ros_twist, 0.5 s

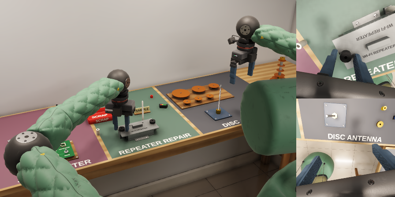R 630 -638 988, 0 0 -100, 0 -100 0, 110. L 856 -178 827, 0 0 -100, -81 -59 0, 36. Camera -88 461 1560, 68 -56 -47, -64 -76 -2

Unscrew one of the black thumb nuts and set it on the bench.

right_twist: {linear: {x: 0.000, y: 0.000, z: 0.000}, angular: {x: 0.00, y: 0.00, z: 0.00}}
right_gripper: {position: 0.110}
left_twist: {linear: {x: 0.000, y: 0.000, z: -0.002}, angular: {x: 0.00, y: 0.00, z: 0.00}}
left_gripper: {position: 0.000}
